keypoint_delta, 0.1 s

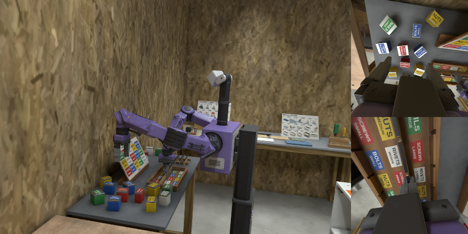R -26 642 1768, 0 100 0, -98 0 22, 4. L -253 462 1480, 0 100 0, 28 0 96, 94. Base. Camera 682, 1 16 99, 100 -5 0

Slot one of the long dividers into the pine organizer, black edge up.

R500508499496500501505500499 L500500500 B500500500
